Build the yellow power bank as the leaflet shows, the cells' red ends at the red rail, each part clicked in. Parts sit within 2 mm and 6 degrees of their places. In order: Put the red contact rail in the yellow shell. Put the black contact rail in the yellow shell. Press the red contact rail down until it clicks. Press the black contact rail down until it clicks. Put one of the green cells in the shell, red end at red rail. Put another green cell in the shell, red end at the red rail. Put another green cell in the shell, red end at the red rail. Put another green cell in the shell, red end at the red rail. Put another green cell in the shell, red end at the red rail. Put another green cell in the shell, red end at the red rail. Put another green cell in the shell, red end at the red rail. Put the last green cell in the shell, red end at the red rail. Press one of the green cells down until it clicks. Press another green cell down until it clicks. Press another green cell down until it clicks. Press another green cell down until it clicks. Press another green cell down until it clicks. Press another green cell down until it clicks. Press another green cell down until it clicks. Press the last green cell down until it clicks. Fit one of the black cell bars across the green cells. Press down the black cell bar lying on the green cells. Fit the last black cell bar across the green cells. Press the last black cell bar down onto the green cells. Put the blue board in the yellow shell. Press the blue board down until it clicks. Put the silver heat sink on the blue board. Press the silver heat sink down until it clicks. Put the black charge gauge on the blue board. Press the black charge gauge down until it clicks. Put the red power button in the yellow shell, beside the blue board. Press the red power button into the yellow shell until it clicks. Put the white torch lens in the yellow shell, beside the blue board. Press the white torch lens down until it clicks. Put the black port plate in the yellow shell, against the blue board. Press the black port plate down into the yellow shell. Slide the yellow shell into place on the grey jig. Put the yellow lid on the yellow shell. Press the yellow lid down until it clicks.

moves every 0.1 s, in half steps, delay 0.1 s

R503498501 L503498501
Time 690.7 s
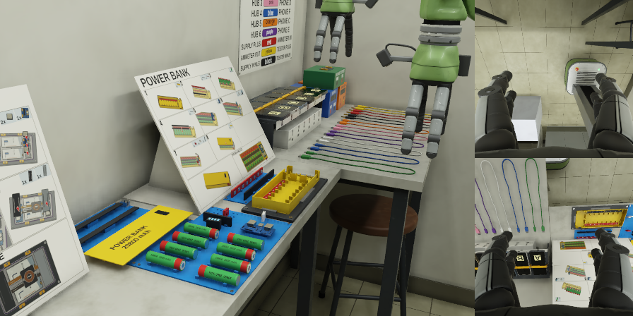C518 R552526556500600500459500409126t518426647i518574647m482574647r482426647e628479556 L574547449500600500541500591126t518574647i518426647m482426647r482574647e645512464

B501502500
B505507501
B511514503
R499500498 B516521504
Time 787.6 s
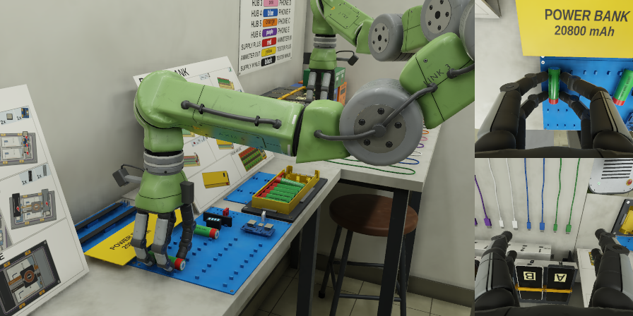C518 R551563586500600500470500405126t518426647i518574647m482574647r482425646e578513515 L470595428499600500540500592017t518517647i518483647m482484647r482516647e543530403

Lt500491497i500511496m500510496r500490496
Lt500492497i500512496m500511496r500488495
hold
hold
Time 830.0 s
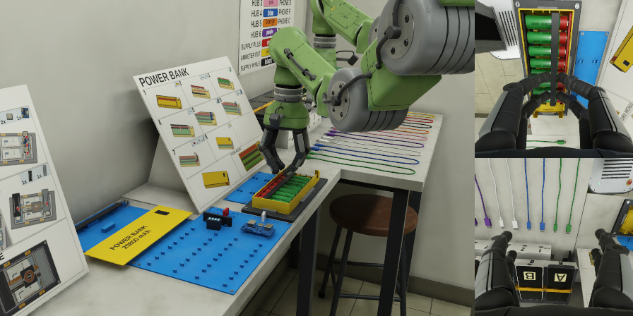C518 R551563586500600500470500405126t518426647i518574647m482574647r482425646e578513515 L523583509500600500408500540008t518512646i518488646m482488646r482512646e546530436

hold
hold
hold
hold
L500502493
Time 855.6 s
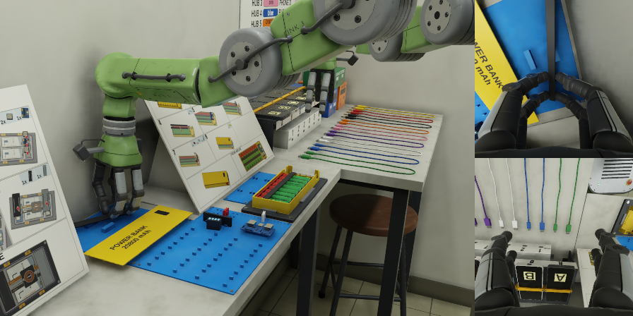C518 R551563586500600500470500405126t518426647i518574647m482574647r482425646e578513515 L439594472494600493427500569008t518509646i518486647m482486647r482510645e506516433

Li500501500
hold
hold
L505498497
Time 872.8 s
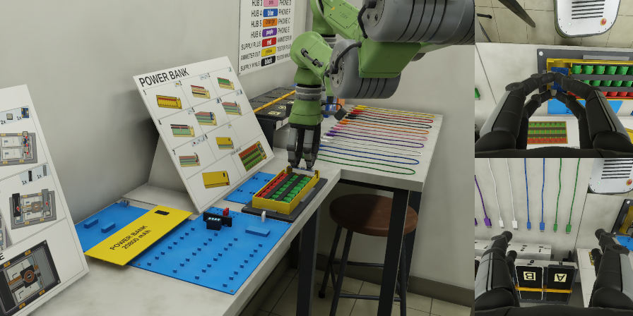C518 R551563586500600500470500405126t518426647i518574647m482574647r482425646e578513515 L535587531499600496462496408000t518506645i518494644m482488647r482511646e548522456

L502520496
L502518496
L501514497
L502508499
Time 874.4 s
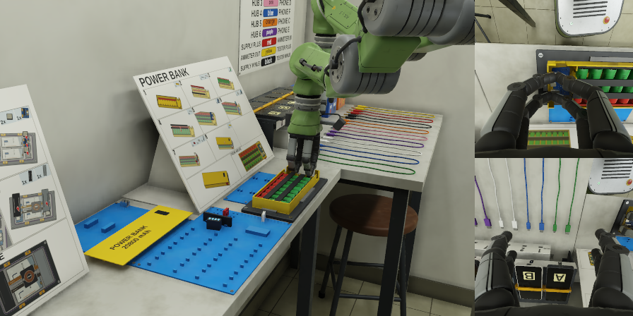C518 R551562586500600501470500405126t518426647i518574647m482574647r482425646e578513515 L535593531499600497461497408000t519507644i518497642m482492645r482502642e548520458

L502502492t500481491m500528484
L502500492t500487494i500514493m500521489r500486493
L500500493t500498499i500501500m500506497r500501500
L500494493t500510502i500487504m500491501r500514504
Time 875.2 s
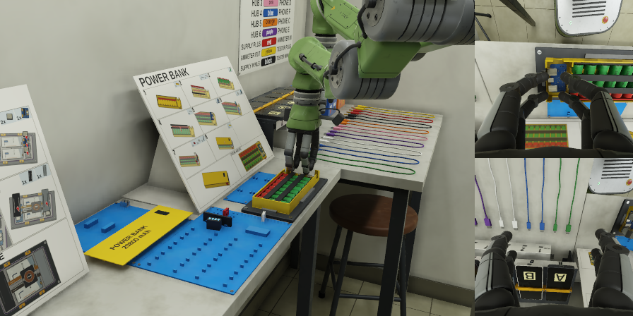C518 R551563586500600500470500405126t518426647i518574647m482574647r482425646e578513515 L534589531499600498461497408018t519518647i518483646m482483647r482517646e548522456

L483484504503502498500
L490494500
hold
hold
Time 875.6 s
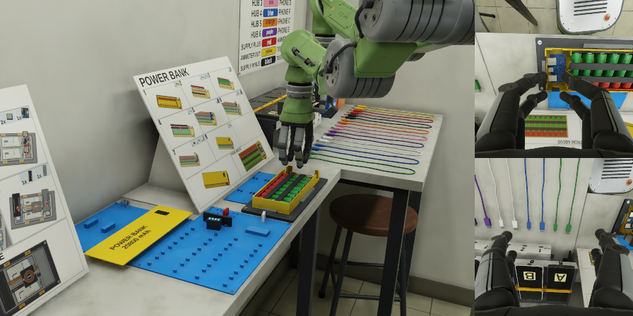C518 R551563586500600500470500405126t518426647i518574647m482574647r482425646e578513515 L531586532500600500460500408020t519518647i518482646m482482647r482518646e546521456

hold
hold
L508502497498498501500t500497500i500502500m500503500r500498500
L514506495498494501500t500497499i500503499m500504499r500497499
L520514494497492502500t500494498i500508498m500509497r500492498
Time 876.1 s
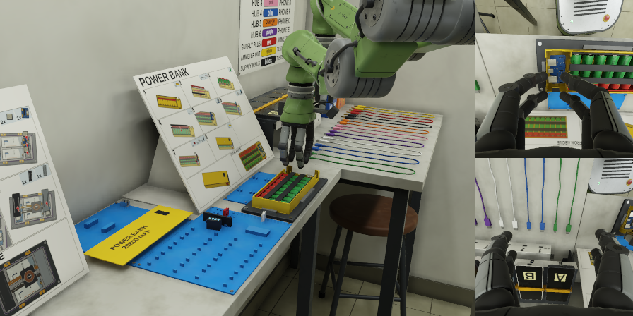C518 R551563586500600500470500405126t518426647i518574647m482574647r482425646e578513515 L531586532500600499461499408019t519517647i518482646m482482647r482518646e546521456

L522520492497492502500t500499500i500500501m500501500r500500501
L517522496498494501500t500498499i500503499m500503499r500497499
L509520496t500501501i500499501m500498501r500501501
L503516498t500499500i500503499m500502500r500497499
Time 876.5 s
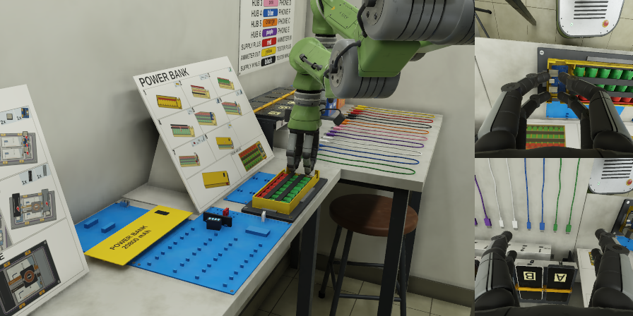C518 R551563586500600500470500405126t518426647i518574647m482574647r482425646e578513515 L535590531499600497466497406011t519513646i518487646m482488645r482513646e548521457

L501508497t500496499i500507498m500507498r500492498
Lt500492497i500512496m500512496r500489496
Lt500502501i500497501m500496501r500504502
Li500495502m500495502r500505502
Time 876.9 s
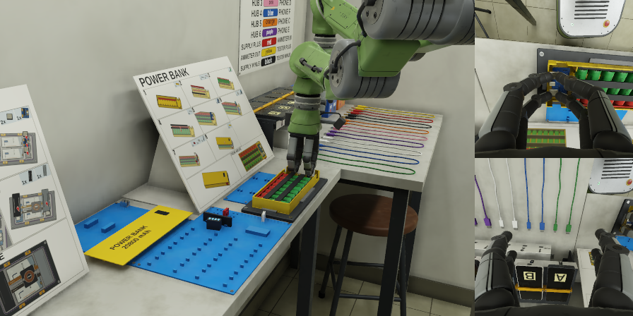C518 R551563586500600500470500405126t518426647i518574647m482574647r482425646e578513515 L535592531499600497466497406002t519508644i518490645m482490645r482510645e548521457

Lt500503502i500499501m500499501r500501501
Lt500496499i500506498m500507498r500495498
Lt500492497i500512495m500513495r500490496
Li500509496m500510496r500492497
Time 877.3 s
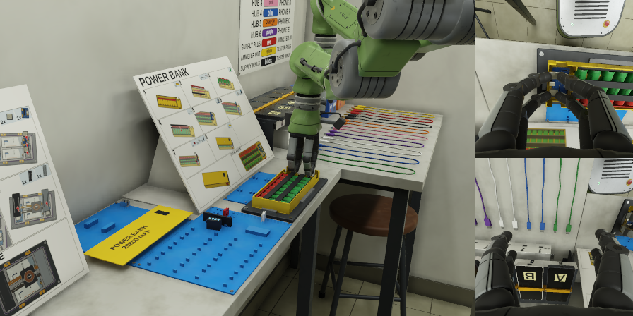C518 R551563586500600500470500405126t518426647i518574647m482574647r482425646e578513515 L535592531499600497466497406004t519510646i518490645m482490646r482510645e548521457

Li500509496m500510496r500491496
L502500496500504500500t500496498i500510496m500511495r500490495
L502500496500508500500t500495498i500511496r500489495
L502500496500508500500
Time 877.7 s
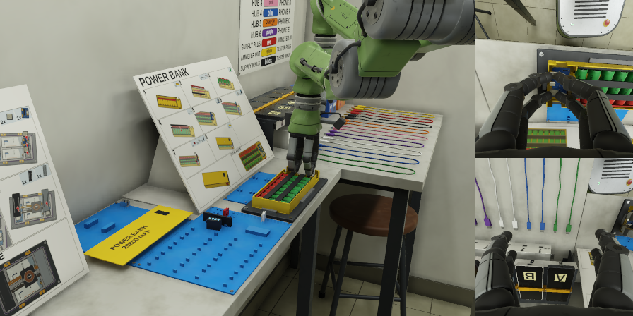C518 R551563586500600500470500405126t518426647i518574647m482574647r482425646e578513515 L535592531499600497464497407002t519508645i518490645m482490646r482510646e548521457

L502498496500506500500
hold
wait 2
L501500497t500490495i500519491m500519491r500481491
L503504498500498500500t500489495i500520490m500521490r500479490
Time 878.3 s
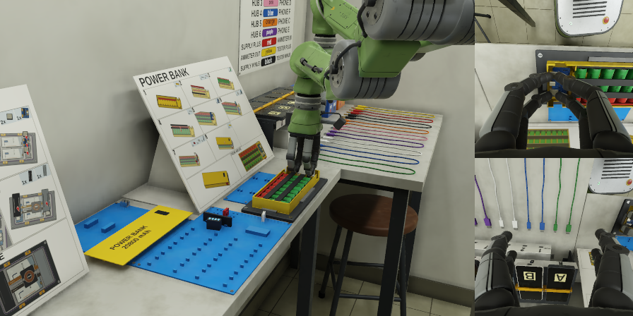C518 R551563586500600500470500405126t518426647i518574647m482574647r482425646e578513515 L535592531499600497461497408001t519508645i518491646m482490646r482510646e548522456

L502508496t500488494i500521489m500522489r500478489
L502516496t500487493i500522488m500523488r500477488
L502526496t500486492i500523487m500524487r500475487
L501534494t500485492i500524486m500525486r500474486
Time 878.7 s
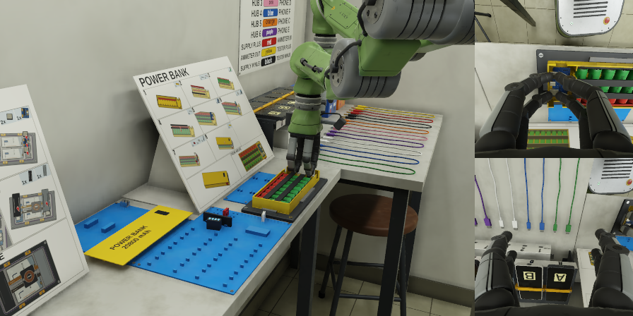C518 R551563586500600500470500405126t518426647i518574647m482574647r482425646e578513515 L535592531499600497462497408001t519508645i518491645m482491646r482511646e548521457

L503536493t500484491i500525486m500525485r500472485
L502536492499500498500t500483491i500525485m500526484r500471484
Lt500482490i500526484m500527483r500470483
hold
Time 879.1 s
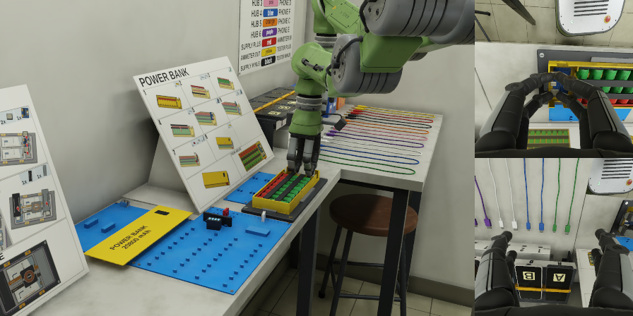C518 R551562586500600501470501405126t518426647i518574647m482574647r482425646e578513515 L536592531498600498462497408001t519509645i518492645m482492645r482512646e548520458

L502534492t500483491i500524486m500525485r500472485
L500518493t500486493i500520489m500521488r500476488
L500502493t500488495i500517491m500518491r500479490
L500496493t500490496i500515493m500516492r500481492
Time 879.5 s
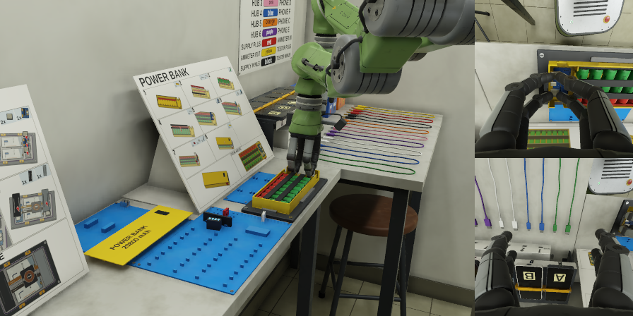C518 R551563586500600500470500405126t518426647i518574647m482574647r482425646e578513515 L536592531498600497462496408001t519509645i518492645m482492645r482512646e549520458

L500492493t500491496i500514494m500514493r500483493
L501492494t500492496i500512494m500513494r500484493
Li500512494m500512494
L501494494500500500500t500493497i500511495r500486494
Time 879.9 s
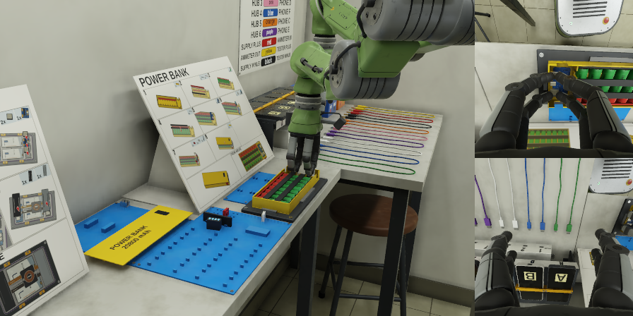C518 R551563587500600500470500405126t518426647i518574647m482574647r482425646e578513515 L535592531499600497462497408001t519509645i518492645m482491645r482511646e549522457

L501496497t500494497m500512495
L501498497i500511495m500512495r500487494
hold
Lm500511495
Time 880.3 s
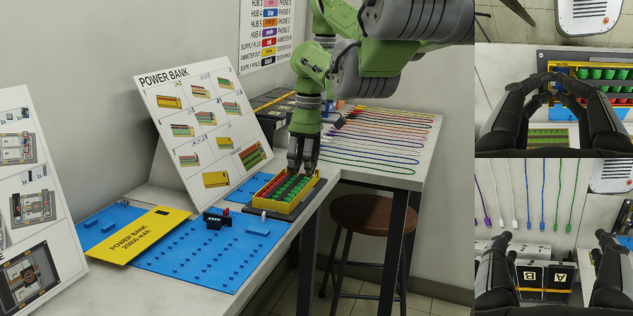C518 R551563587500600500470500405126t518426647i518574647m482574647r482425646e578513515 L535592531499600497462497408001t519509645i518491646m482491646r482511646e549521457

L501498497
L501502497
L501502497
L501500497t500495498i500510495r500488495
Lt500497499i500507497m500507497r500491497
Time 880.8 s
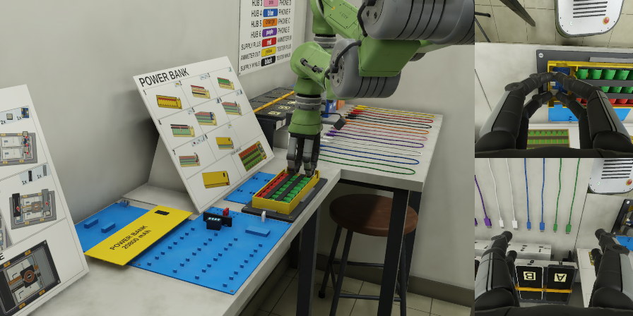C518 R551563586500600500470500405126t518426647i518574647m482574647r482425646e578513515 L535592531499600497462497408001t519509645i518491646m482491646r482511646e549521457

Lt500501500i500501499m500501499r500497499
L501496497t500504501i500496501m500497501r500502500
L499490496t500505501i500496501m500496501
L499474491i500496501m500496501r500503501
L494462480t500504501i500496501m500496501r500504501
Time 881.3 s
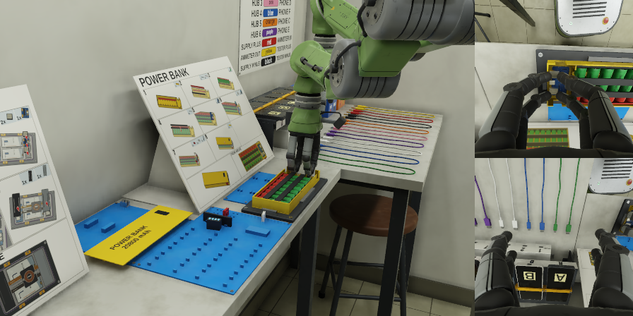C518 R551563586500600500470500405126t518426647i518574647m482574647r482425646e578513515 L535591531499600497462496408008t519513646i518488646m482488646r482512646e548521457

L482460456t500505500i500494500m500494500r500506500
L470466428502500499500t500504500r500505500
L460478404503500501500i500497500m500497500
L452488388503500501500
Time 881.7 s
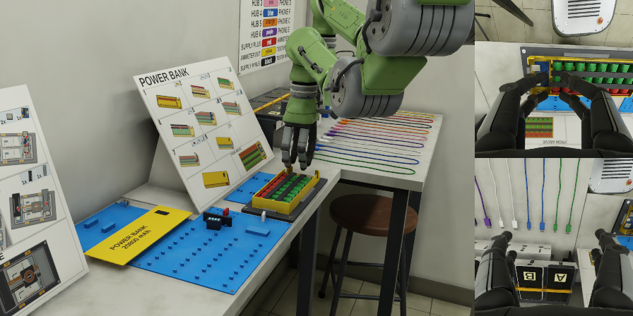C518 R551563586500600500470500405126t518426647i518574647m482574647r482425646e578513515 L530583520499600499462498408019t519517646i518483646m482482647r482517647e548527448

L449494380
L447496377500500500500
L445496378500500500500
L448496378500500500500
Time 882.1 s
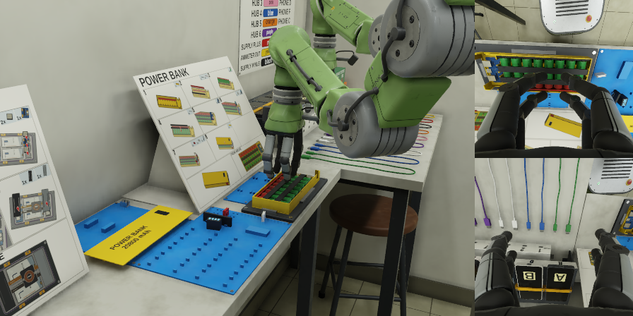C518 R551563586500600500470500405126t518426647i518574647m482574647r482425646e578513515 L521582498499600501462501408020t519518646i518482647m482482647r482518647e547537427

L448498378500500500500
L447498377501500502500
L445498378501500502500
L443498382500500500500
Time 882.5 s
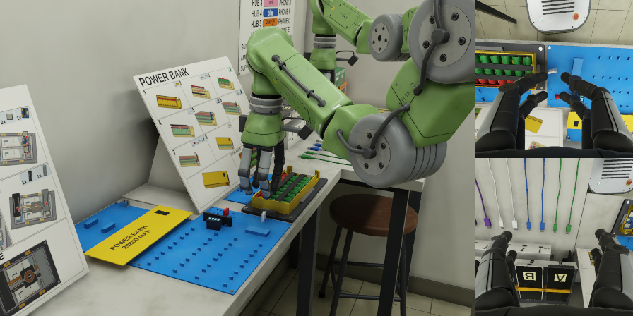C518 R551563586500600500470500405126t518426647i518574647m482574647r482425646e578513515 L508581470499600504462503408020t519518646i518482647m482482647r482518647e551540409

L434498390502500499500
L424500407503500501500
L410504443504502502500
L403508482504502502500
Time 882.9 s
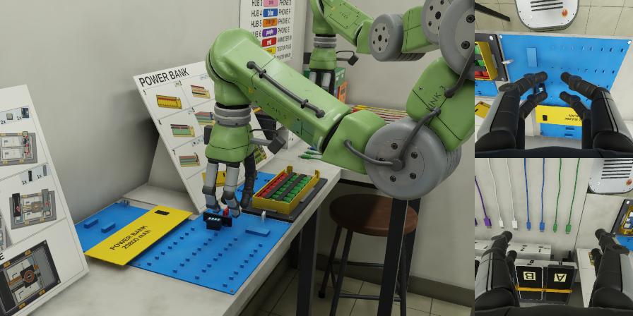C518 R551563586500600500470500405126t518426647i518574647m482574647r482425646e578513515 L493580449500600507462507408020t519518646i518482647m482482647r482518647e554540401

L399510523503500501500
L401510554503500501500
L405510573504500502500
L410510581507500503500
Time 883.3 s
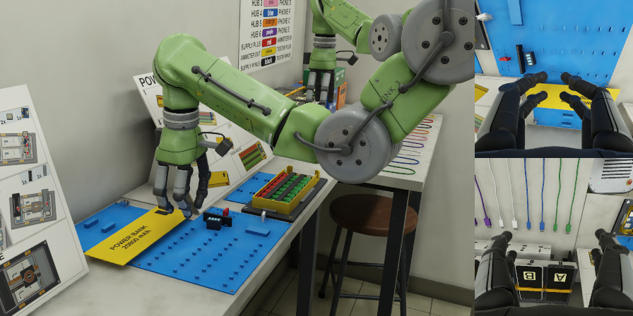C518 R551563586500600500470500405126t518426647i518574647m482574647r482425646e578513515 L474583453501600510461509408020t519518646i518482647m482482647r482518647e539539409

L414508583507500503500
L419508583507500503500
L426506573507500503500
L439504559507500503500
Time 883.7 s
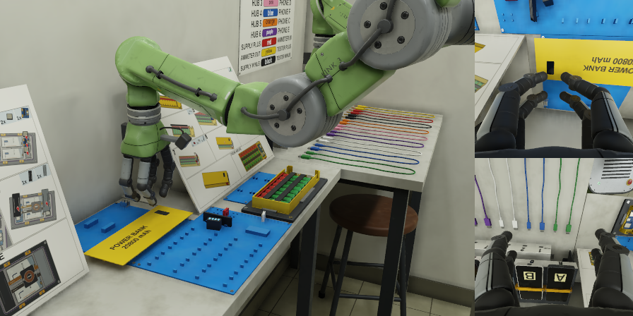C518 R551563586500600500470500405126t518426647i518574647m482574647r482425646e578513515 L456585471501599513461512409020t519518646i518482647m482482647r482518647e520531422

L458502541
L479500522
L494498509
L498498501
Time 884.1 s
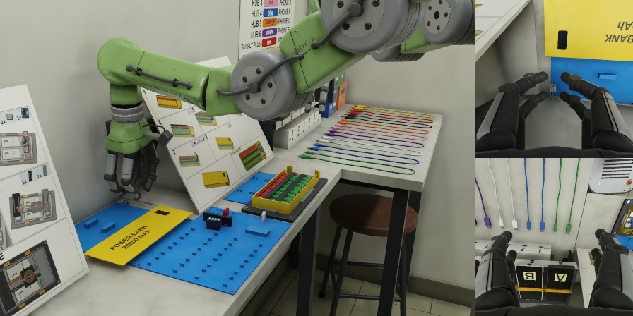C518 R551563586500600500470500405126t518426647i518574647m482574647r482425646e578513515 L446586481501599515461514409020t519518646i518482647m482482647r482518647e511523429

hold
hold
hold
L498508504
L495518506502502499500
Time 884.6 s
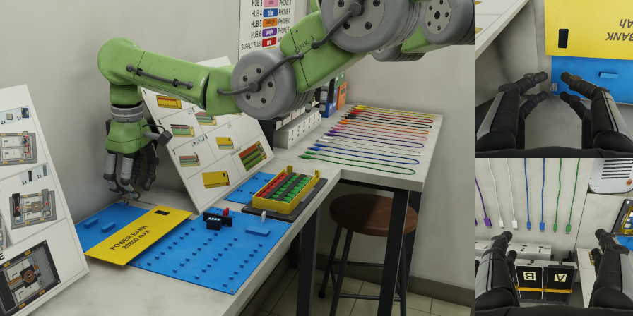C518 R551563586500600500470500405126t518426647i518574647m482574647r482425646e578513515 L446586481500599515461514409020t519518646i518482647m482482647r482518647e511523429

L495528506502504499500
L493530505501504502500
L497524502
L500516500
